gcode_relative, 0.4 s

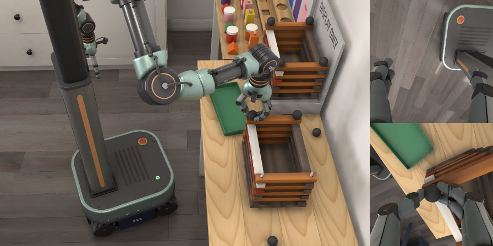R 387 -448 980, 0 0 -100, 74 -67 0, 18, tips 0 -18 145, 12 17 146, -12 17 146. L 0 300 677, 0 0 -100, 0 -100 0, 126, tips 0 75 145, 12 -74 147, -12 -74 147. Base. Camera -159 -1225 2044, 24 59 -77, 93 -36 1

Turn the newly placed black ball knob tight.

T1 G91 G1 X1.1 Y0.2 Z-0.2 A0.0 B-0.4 C-48.7 S3.0
